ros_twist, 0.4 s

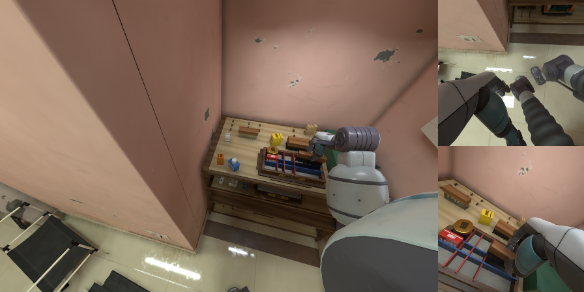R 430 -594 910, -1 -1 -100, 79 -61 -1, 16, tips 22 41 153, 33 77 154, 9 77 154. L 73 143 674, -78 -5 -63, -63 -3 78, 119, tips 21 14 152, 30 -130 154, 6 -130 154. Base. Camera 168 -29 1478, 62 -24 -75, -36 -93 0

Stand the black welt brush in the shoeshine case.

right_twist: {linear: {x: -0.011, y: -0.011, z: -0.047}, angular: {x: -0.02, y: -0.02, z: 0.09}}
right_gripper: {position: 0.001}
right_thumb: {thumb_x: 0.000, thumb_y: 0.000, thumb_z: 0.000}
right_index: {index_x: 0.000, index_y: 0.000, index_z: 0.000}
right_middle: {middle_x: 0.000, middle_y: 0.000, middle_z: 0.000}
left_twist: {linear: {x: 0.000, y: 0.000, z: 0.000}, angular: {x: 0.00, y: 0.00, z: 0.00}}
left_gripper: {position: 0.119}
left_thumb: {thumb_x: 0.000, thumb_y: 0.000, thumb_z: 0.000}
left_index: {index_x: 0.000, index_y: 0.000, index_z: 0.000}
left_middle: {middle_x: 0.000, middle_y: 0.000, middle_z: 0.000}
cmd_vel: {linear: {x: 0.000, y: 0.000}, angular: {z: 0.000}}
